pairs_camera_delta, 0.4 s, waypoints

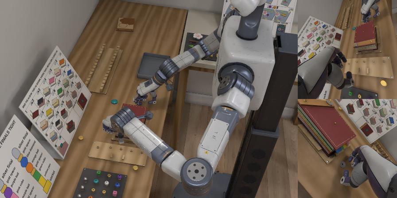R -19 27 1938, -5 75 66, -98 8 -17, 15, tips 17 26 106, 17 68 107, 7 43 74, -10 40 65, -21 39 59. L -121 146 1605, -6 75 66, 36 64 -68, 18, tips 17 -24 106, 17 -70 107, 6 -43 74, -10 -40 66, -21 -40 59. Base. Camera 1325, 6 -75 -66

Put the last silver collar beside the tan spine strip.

R: position x=+0 y=+2 z=+2 rotation rx=+0.0 ry=+0.0 rz=+0.1 grip=+4 thumb thumb_x=+0 thumb_y=-3 thumb_z=+0 index index_x=+0 index_y=+3 index_z=+1 middle middle_x=-1 middle_y=+0 middle_z=+1 ring ring_x=+0 ring_y=+0 ring_z=+1 little little_x=+0 little_y=+0 little_z=+1 | L: position x=+1 y=+47 z=-90 rotation rx=+1.5 ry=-21.6 rz=-19.1 grip=+1 thumb thumb_x=+0 thumb_y=+0 thumb_z=+0 index index_x=+0 index_y=+0 index_z=+0 middle middle_x=+0 middle_y=+0 middle_z=+0 ring ring_x=+0 ring_y=+0 ring_z=+0 little little_x=+0 little_y=+0 little_z=+0 | base forward=+0 left=+0 turn_left=+0.0
